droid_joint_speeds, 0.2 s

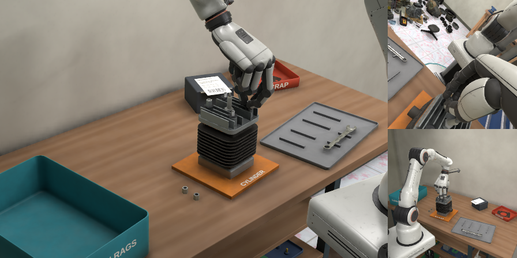R joints -23 25 90 -49 127 130, 482 142 204, 1 -1 -100, -88 -48 -1, 1, tips 21 55 176, 34 76 178, 9 79 177, -14 60 80, -31 59 72. Torso joints 508. Base. Camera -661 964 904, 75 -44 -49, -49 -87 2

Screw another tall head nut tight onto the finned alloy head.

[0.46, 0.03, -0.05, 0.97, -0.10, 1.35, 1.00, -0.002, -0.010, 0.003, 0.002, 0.006, 0.005, 0.002, 0.004, 0.005, 0.000, 0.000, 0.000, 0.000, 0.000, 0.000, 0.000, 0.000, 0.000, 0.00]
